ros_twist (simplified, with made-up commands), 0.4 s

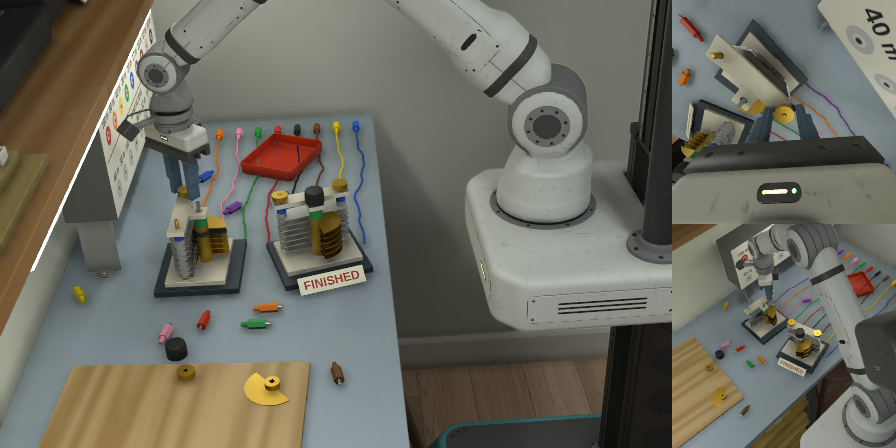R 644 -133 137, 0 0 -100, 74 -68 0, 34. Base. Camera 374 1312 924, 1 -85 -52, -100 3 -6

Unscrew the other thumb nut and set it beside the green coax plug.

twist: {linear: {x: 0.000, y: 0.001, z: 0.002}, angular: {x: 0.00, y: 0.01, z: 0.95}}
gripper: {position: 0.000}
cmd_vel: {linear: {x: 0.000, y: 0.000}, angular: {z: 0.000}}
